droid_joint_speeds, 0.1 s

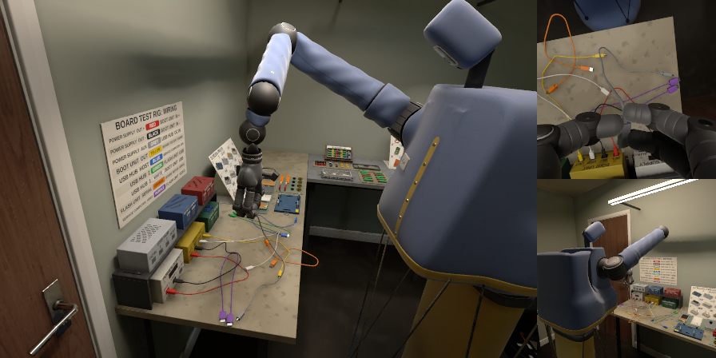R joints 120 21 -116 121 -63 17 117, 613 -9 291, -1 0 -100, 33 94 0, 0, tips 0 -15 160, 15 5 161, -15 12 160. Torso joints 796. Base. Camera 531 771 739, 4 -92 -38, -100 -6 5

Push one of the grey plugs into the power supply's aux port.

[-0.24, -0.10, -0.21, -0.38, 0.02, -0.16, -0.41, 1.00, 0.000, 0.000, 0.000, 0.000, 0.000, 0.000, 0.000, 0.000, 0.000, -0.002, 0.000, 0.000, 0.00]
